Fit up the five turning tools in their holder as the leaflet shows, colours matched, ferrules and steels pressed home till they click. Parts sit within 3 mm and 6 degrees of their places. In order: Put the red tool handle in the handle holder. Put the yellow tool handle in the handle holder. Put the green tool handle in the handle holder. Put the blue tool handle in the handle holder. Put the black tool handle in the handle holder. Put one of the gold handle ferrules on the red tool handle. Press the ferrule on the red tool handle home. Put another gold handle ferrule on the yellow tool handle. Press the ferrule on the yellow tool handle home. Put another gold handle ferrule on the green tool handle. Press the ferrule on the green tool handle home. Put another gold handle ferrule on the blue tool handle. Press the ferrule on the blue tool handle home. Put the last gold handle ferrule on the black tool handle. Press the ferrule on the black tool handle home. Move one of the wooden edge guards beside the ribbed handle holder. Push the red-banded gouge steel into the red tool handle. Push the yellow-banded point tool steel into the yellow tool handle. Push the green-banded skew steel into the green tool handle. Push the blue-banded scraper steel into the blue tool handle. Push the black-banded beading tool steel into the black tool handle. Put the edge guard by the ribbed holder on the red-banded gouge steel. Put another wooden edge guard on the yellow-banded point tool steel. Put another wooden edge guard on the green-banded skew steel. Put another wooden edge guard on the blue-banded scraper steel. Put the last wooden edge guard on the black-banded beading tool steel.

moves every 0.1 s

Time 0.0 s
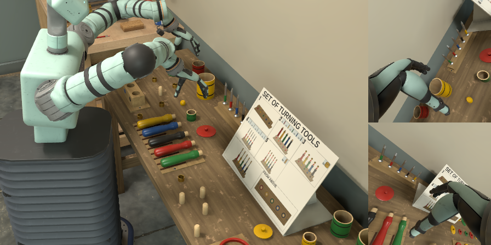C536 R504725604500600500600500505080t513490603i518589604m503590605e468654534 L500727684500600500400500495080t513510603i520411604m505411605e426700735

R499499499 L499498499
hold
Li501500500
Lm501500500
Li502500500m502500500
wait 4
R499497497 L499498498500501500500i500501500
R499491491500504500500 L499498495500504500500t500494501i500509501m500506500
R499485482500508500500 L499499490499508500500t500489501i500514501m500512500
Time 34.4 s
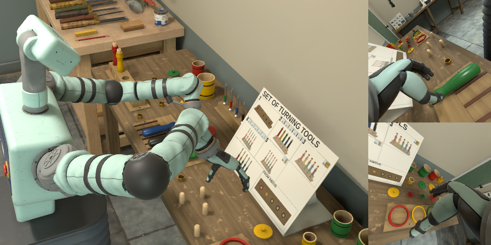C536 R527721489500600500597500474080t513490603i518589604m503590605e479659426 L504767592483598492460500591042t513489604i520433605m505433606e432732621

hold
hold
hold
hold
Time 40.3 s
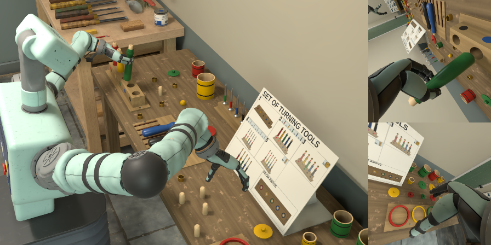C536 R527722489500600500597500474080t513490603i518589604m503590605e478659426 L440742705573540556440497580018t514478604i520446605m506448605e368744638

L480504535509496486500
L487507522507497489500
L494507511505498492500
L498504503
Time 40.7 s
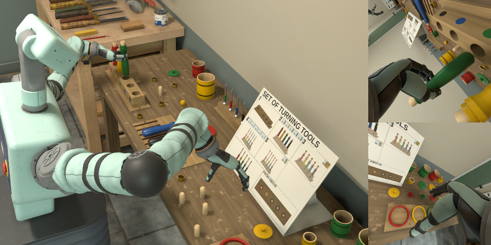C536 R527721489500600500597500474080t513490603i518589604m503590605e478659426 L434745717576520561437500578018t515478604i520446605m506448605e372743639

L500500499501499499500
hold
hold
hold
hold
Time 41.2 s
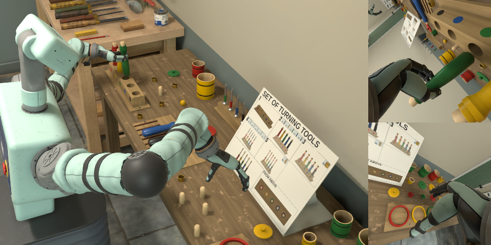C536 R527721489500600500597500474080t513490603i518589604m503590605e478659426 L434745717576519562437500577018t515478604i520446605m506448605e373744639

L500498498t500483495m499507498
L500498497
hold
hold
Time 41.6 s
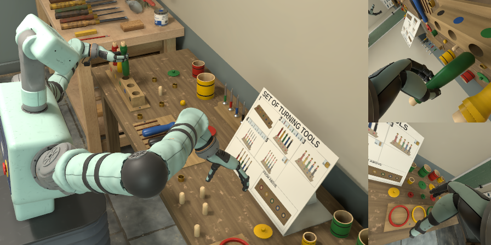C536 R527722489500600500597500474080t513490603i518589604m503590605e478659426 L434745717576519562437500577018t513478604i520446605m505448606e372744638

L499502496501500502500
L498506494502500503500
L498507495502500502500
L499508497
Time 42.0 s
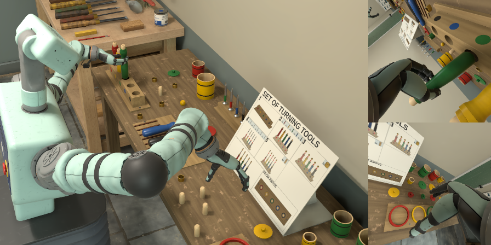C536 R527721489500600500597500474080t513490603i518589604m503590605e478659426 L434749715575520563437496577018t513478604i520446605m505448606e371746637

L500508498
L500507499
L499503499
hold
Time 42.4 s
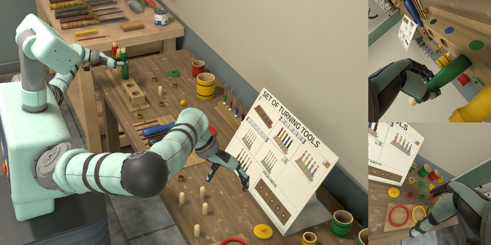C536 R527722489500600500597500474080t513490603i518589604m503590605e478659426 L434752715575520563437496577018t513478604i520446605m505448606e372747636

hold
hold
hold
L500505499
L500513500
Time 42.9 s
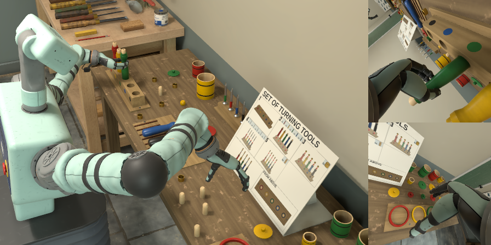C536 R527721489500600500597500474080t513490603i518589604m503590605e478659426 L434754715575520563437496577018t513478604i520446605m505448606e372747636

L499515499
L499514499
L499511499500500501500
L499506498t501487497i499507499m500506498
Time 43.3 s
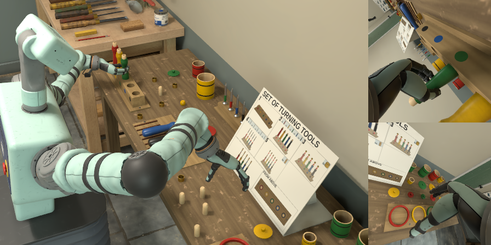C536 R527722489500600500597500474080t513490603i518589604m503590605e478659426 L434760715575521563437496577018t513478604i520446605m505448606e374748636

L500501498t500496499i500502499m500502499
Lt500501500i500499500m500499500
Lt500501500m500499500
L499498499t500502500i500498500m500498500
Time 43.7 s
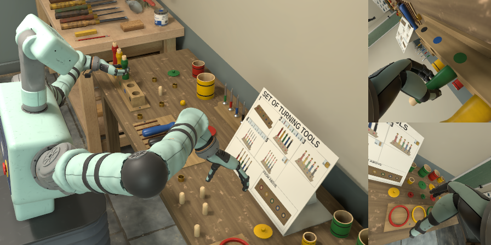C536 R527721489500600500597500474080t513490603i518589604m503590605e478659426 L434761715575521563437496577022t514480604i521445605m505446606e374748636

Lt500502500i500498500m500497500
Lt500505500i500494500m500493500
Lt500509500i500490500m500488500
Lt499507500
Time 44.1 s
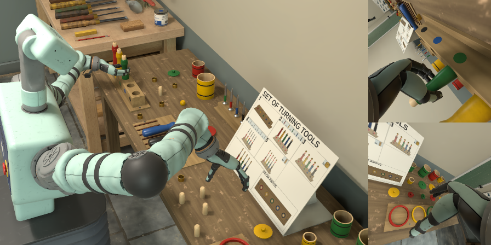C536 R527721489500600500597500474080t513490603i518589604m503590605e478659426 L434761715575521563437496577032t513484604i521439605m505440606e374748636

Lt499504500
hold
hold
L498497498
L491495492
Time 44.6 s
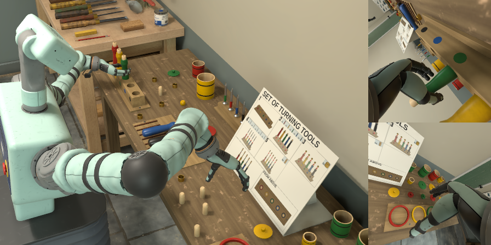C536 R527722489500600500597500474080t513490603i518589604m503590605e478659426 L434761715575521563437496577042t513488604i521434605m505433606e374748635

L484494485i499500500
L484493483498501503500
L489492482496501506500
L500491478493502510500
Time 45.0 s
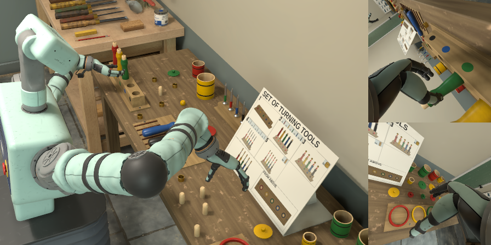C536 R526721489500600500597500474080t513490603i518589604m503590605e478659426 L428758708574527562437495578042t513488604i520434605m505433606e365752631

L511492473491503513500
L519492470491503515500
L523492468490503515500
L525492467490503515500e500490509
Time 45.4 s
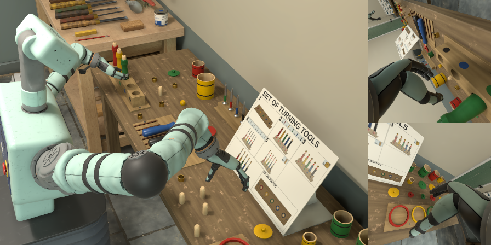C536 R527722489500600500597500474080t513490603i518589604m503590605e478659426 L435756696567550554441493580042t513488604i520434605m505433606e360750631

L527493466490503515500
L529493466489503515500
L529494466489503515500
L530494465490503515500
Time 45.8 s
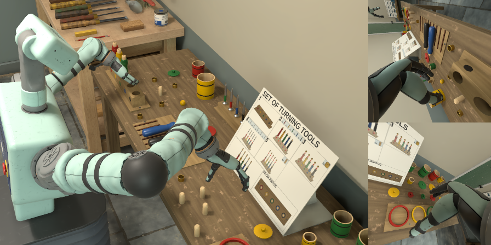C536 R527722489500600500597500474080t513490603i518589604m503590605e478659426 L447755680555572542446492584042t513488604i520434605m505433606e362743637

L531495465490503515500
L531496465490503515500
L531496465490503515500
L531497466489503515500e539485511
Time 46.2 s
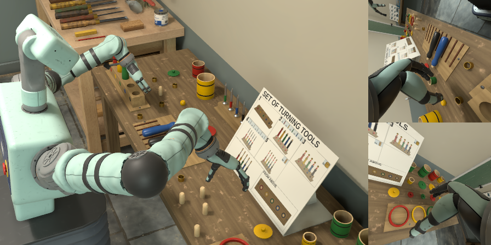C536 R527722489500600500597500474080t513490603i518589604m503590605e478659426 L460755664537588529451492587042t513488604i520434605m505433606e373734644

L530499467489503515500e543488506
L530501468490503515500
L529502468490502515500
L527505469490502515500
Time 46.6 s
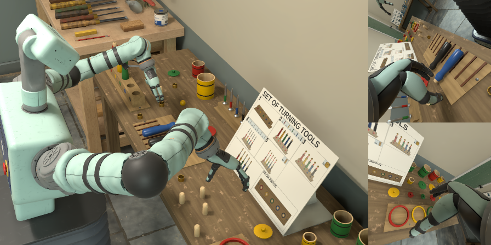C536 R527722489500600500597500474080t513490603i518589604m503590605e478659426 L473756650515598513456495589042t513488604i520434605m505433606e392729646

L525508471491502514500
L522512474491502514500
L517516478491502513500
L510517485493502510500
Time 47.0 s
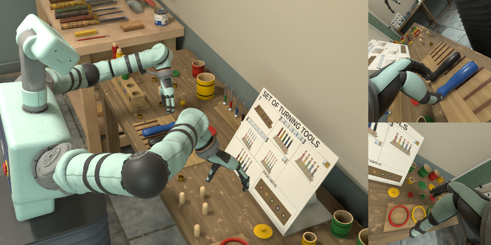C536 R527722489500600500597500474080t513490603i518589604m503590605e478659426 L482763638493600498459499591042t513488604i520434605m505433606e410727641

L504515492495501507500
L500508497
L499501499500500501500
hold
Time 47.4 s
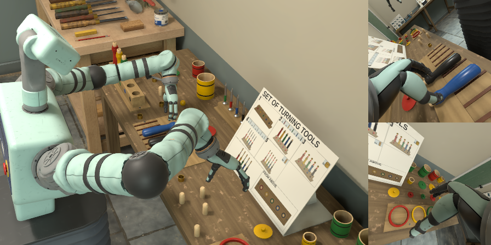C536 R527722489500600500597500474080t513490603i518589604m503590605e478659426 L484767636486599494460500592042t513488604i520434605m505433606e415727638

hold
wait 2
L498499500
L498499501
hold
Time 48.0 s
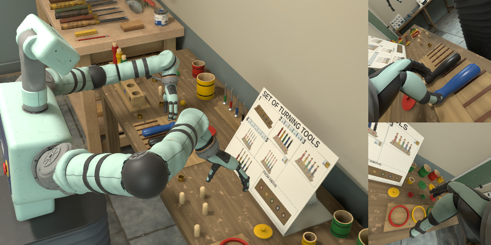C536 R527722489500600500597500474080t513490603i518589604m503590605e478659426 L483767636486599494460500592042t513488604i520434605m505433606e414727638

hold
hold
L498508498
L496518497
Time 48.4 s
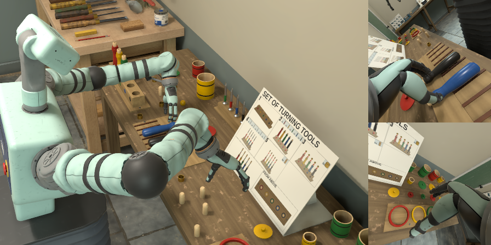C536 R527722489500600500597500474080t513490603i518589604m503590605e478659426 L483770636486599494460500592042t513488604i520434605m505433606e414728638

L495524497
L495525497500500499500
L496521498
L497515499
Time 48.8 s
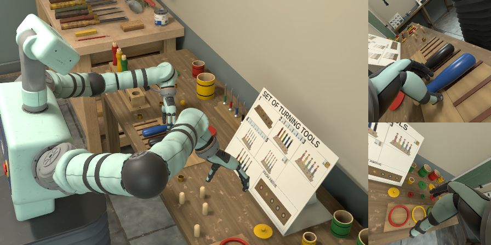C536 R527722489500600500597500474080t513490603i518589604m503590605e478659426 L482781635486599494460500592042t513488604i520434605m505433606e413733636

L498507498
hold
hold
Lt500497500i500503500m500504499
Lt500495500i500505500m500506499
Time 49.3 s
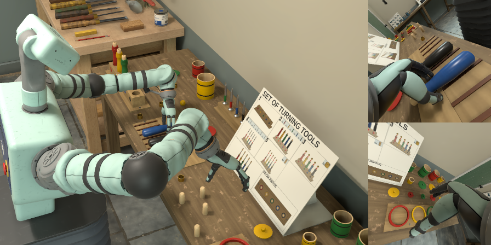C536 R527722489500600500597500474080t513490603i518589604m503590605e478659426 L481782635486599494460500592041t513488604i520434605m505434606e413734635

Lt500495500
Lt500495500i500505500m500505500
Lt500496500i500505500m500504500
Lt500496500i500505500m500504500
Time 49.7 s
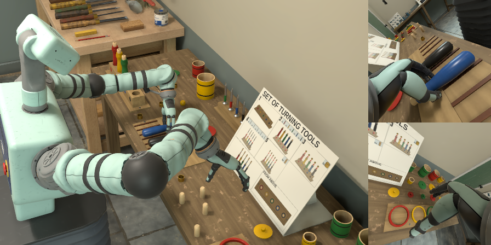C536 R527722489500600500597500474080t513490603i518589604m503590605e478659426 L481782635486599494460500592029t513483605i520440605m505441605e413734635

Lt500496500i500505500m500505500
Lt500496500i500505500m500505500
Lt500496500i500505500m500504500
Lt499500500i501500500m500505500
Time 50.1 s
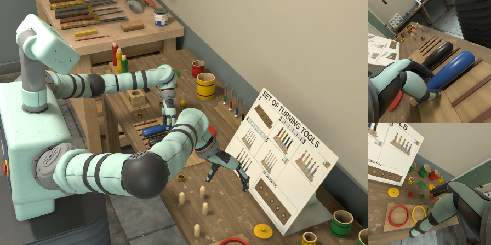C536 R527722489500600500597500474080t513490603i518589604m503590605e478659426 L482782635486599494460500592022t513480605i520445606m505445605e413734635

Lt500496499i500502499m500501499
Lt501489497i499505498m500503498
Lt502482495i499508497m500505497
Lm500506497
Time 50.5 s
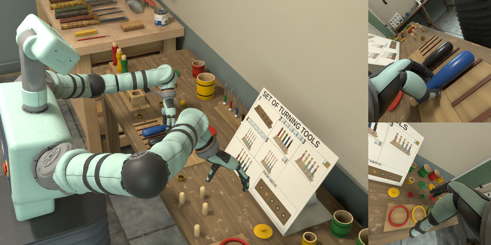C536 R527722489500600500597500474080t513490603i518589604m503590605e478659426 L481782635486599494460500592020t513478604i520445605m505446605e413734635

Li499509498m499507498
Lt501485496
hold
hold
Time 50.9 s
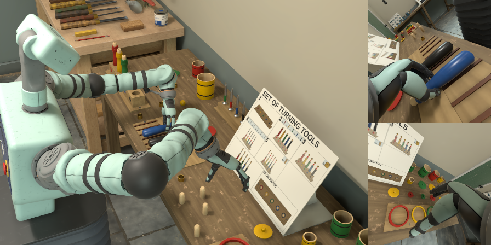C536 R527722489500600500597500474080t513490603i518589604m503590605e478659426 L481782635486599494460500592019t513478604i520445606m505446605e413734635

hold
L499487500
L498477500501500499500
L495475503503500494500
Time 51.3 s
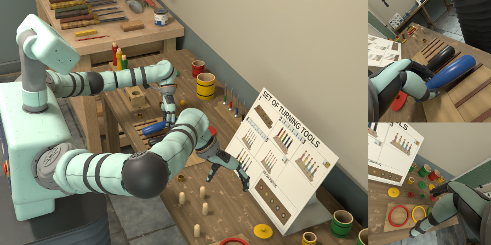C536 R527722489500600500597500474080t513490603i518589604m503590605e478659426 L481776635488599495460500592019t513478604i520445606m505447605e412733637

L492477508504500489500
L487478515506500486500
L483478521507500484500
L481478524507500483500
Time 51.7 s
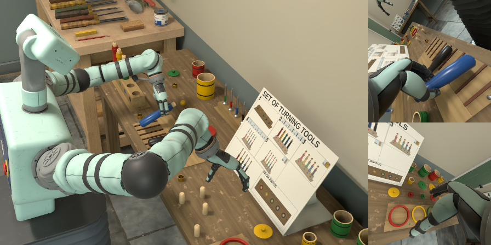C536 R527722489500600500597500474080t513490603i518589604m503590605e478659426 L476767643511599505460500592019t513478604i520445606m505447605e398733642

L480479525506500483500e467504505
L479479527506500484500e470505503
L478480528507500484500
L479481528507500484500
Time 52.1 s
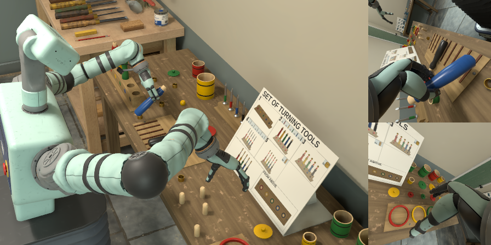C536 R527722489500600500597500474080t513490603i518589604m503590605e478659426 L468758656536592515460501592019t513478604i520445606m505447605e383735644

L479481529508500484500
L478482529508500484500
L478483530507500484500
L478484530507500484500
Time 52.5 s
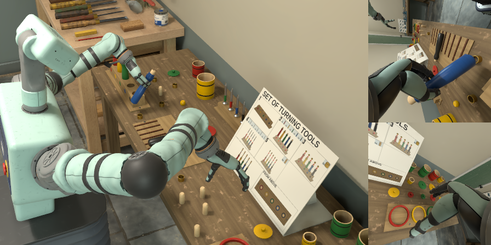C536 R527721489500600500597500474080t513490603i518589604m503590605e478659426 L459750670558578524460501592019t513478604i520445606m505447605e372737643

L479485529507500484500
L479486529508500483500
L479487529508500483500
L480490528507500484500
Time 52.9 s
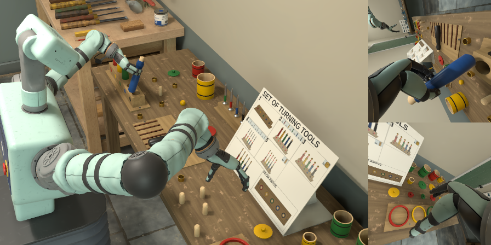C536 R527722489500600500597500474080t513490603i518589604m503590605e478659426 L451744683576557532461501592019t513478604i520445606m505447605e367740640

L481491527507500484500
L482494526508499484500
L483496525508499484500
L485500521507500484500
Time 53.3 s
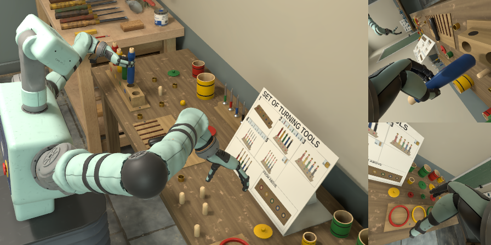C536 R527722489500600500597500474080t513490603i518589604m503590605e478659426 L444741694586536536461500592019t513478604i520445606m505447605e368743638

L488505517507500485500
L493509511505500488500
L497509505504500492500
L499505500502499496500
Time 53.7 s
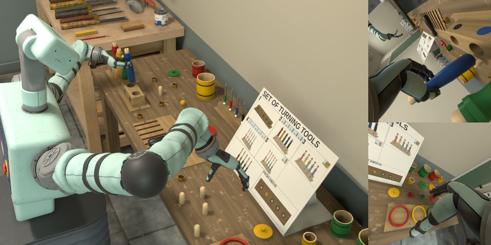C536 R527722489500600500597500474080t513490603i518589604m503590605e478659426 L440745700591515538461500592019t513478604i520445606m505447605e371745637

hold
hold
Li498510497
hold
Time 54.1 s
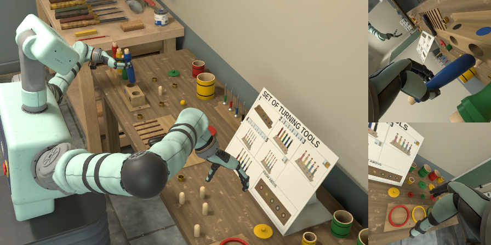C536 R527721489500600500597500474080t513490603i518589604m503590605e478659426 L440745700591515539461500592019t513478604i520446606m505447605e371746637

hold
hold
L500497498
hold
hold
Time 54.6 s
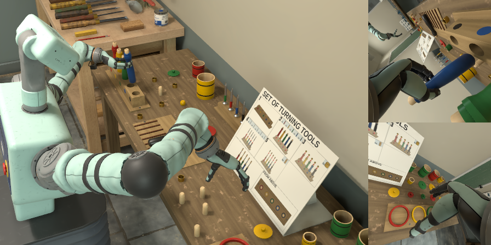C536 R527722489500600500597500474080t513490603i518589604m503590605e478659426 L441745700591515539461500592019t513478604i519446606m505447605e371746637

hold
L499500498500500503500
L499503498499500505500
L499506498498500506500
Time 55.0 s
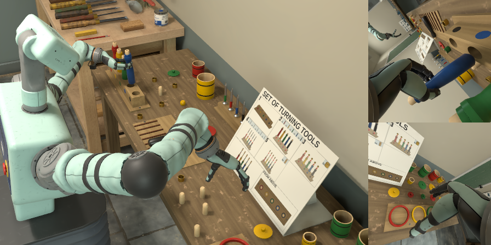C536 R527721489500600500597500474080t513490603i518589604m503590605e478659426 L441747700590520539461500592019t513478604i519446606m505447605e371746637

L499508498498500505500
L499509499499501503500
L500510499
L500506499
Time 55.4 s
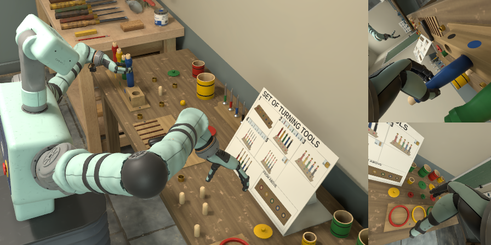C536 R527722489500600500597500474080t513490603i518589604m503590605e478659426 L441752700589524537462499592019t513478604i519446606m505447605e371745637

hold
hold
L499498498
L499499498
L499505499501499500500
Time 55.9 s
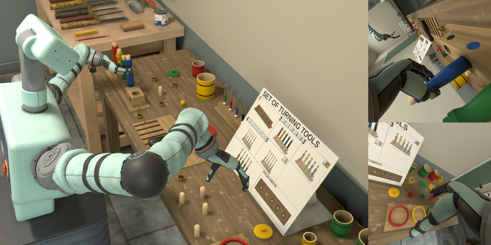C536 R527721489500600500597500474080t513490603i518589604m503590605e478659426 L441752699589524537461499592019t513478604i519446606m505447605e371746637

L499512499
L499515499500499500500
L500514499
L500510499
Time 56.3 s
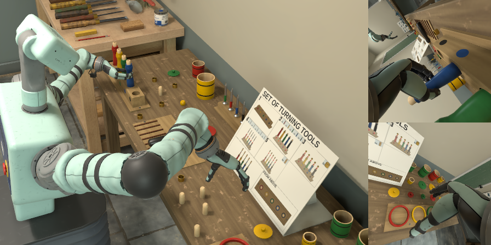C536 R527722489500600500597500474080t513490603i518589604m503590605e478659426 L441759700589524539460499592019t513478604i519446606m505447605e372748636

L499505498t501489497i499507498m500505498
L499501498t500496499i500503499m500502499
Lt500501500i500499500m500499500
Lt500501500m500498500
